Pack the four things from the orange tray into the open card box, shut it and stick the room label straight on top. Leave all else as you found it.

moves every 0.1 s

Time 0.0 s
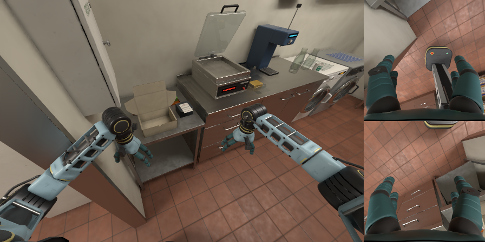C545 R567641346500600500401500514112t519434631i519566631m481566631r481434631e596583275 L450629326500600500599500486112t519566631i519434631m481434631r481566631e401600273 E508545

R500499499 L500499499
R500502499 L500502499
R500509499e498509501 L500509499e501509501
R500517498e499518501 L500517498e501518501
R500520499e499523501 L500521498e501523502
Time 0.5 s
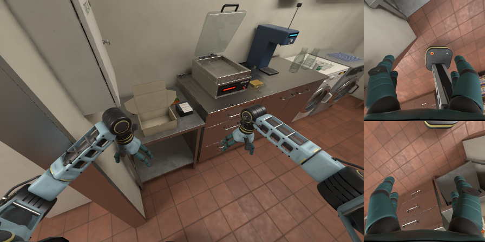C544 R567642346500600500401500514112t519434631i519566631m481566631r481434631e596584275 L450630326500600500599500486112t519566631i519434631m481434631r481566631e401600273 E508545

R500516499e499518501 L500517499e501519502
R500509499
hold
hold
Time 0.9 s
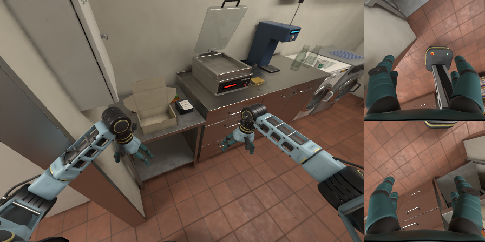C545 R567641346500600500401500514112t519434631i519566631m481566631r481434631e596583275 L450629326500600500599500486112t519566631i519434631m481434631r481566631e401600273 E508545

hold
hold
hold
L502501501503504500500t500492500i500509500m500509500r500491500e495495502
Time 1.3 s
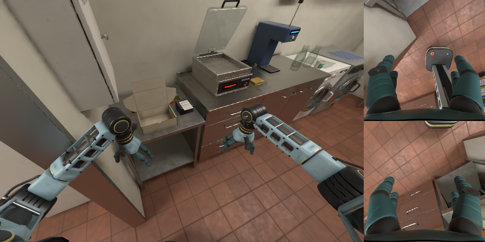C545 R567641346500600500401500514112t519434631i519566631m481566631r481434631e596583275 L450629326500600500599500486112t519566631i519434631m481434631r481566631e401600273 E508545

L503503503507509501500t500488500i500512500m500512500r500488500e489488502
L505505504510514501500t500488500i500512500m500512500r500488500e482481502
L505507505512517501500t500489500i500511500m500511500r500489500e482482499
L505507505513519501500t500489500i500511500m500511500r500489500
